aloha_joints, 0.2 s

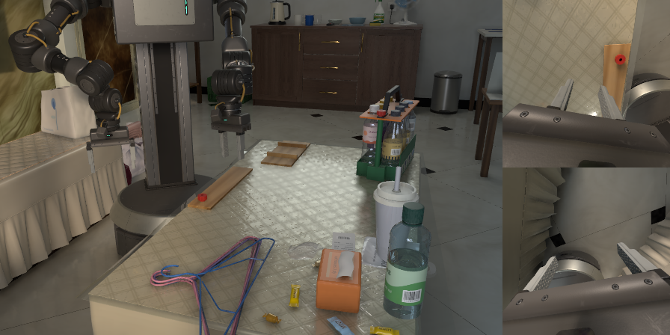R joints 59 31 -87 88 -75 -25 143, 475 -231 100, 0 0 -100, 0 -100 0, 110. L joints 44 -8 -10 51 -28 -93 -13, 648 108 159, 5 3 -100, -80 -60 -6, 48. Torso joints 594. Base. Camera 1910 -208 584, -90 27 -34, 29 96 -1
[0.763, -0.141, -0.168, 0.893, -0.490, -1.630, -0.221, 0.43, 1.038, 0.541, -1.527, 1.532, -1.301, -0.440, 2.490, 1.00, 0.594, 0.000, 0.000, 0.000]

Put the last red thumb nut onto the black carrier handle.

[0.747, -0.200, -0.231, 0.881, -0.376, -1.628, -0.083, 0.43, 1.038, 0.541, -1.527, 1.532, -1.301, -0.440, 2.490, 1.00, 0.594, 0.000, 0.000, 0.000]
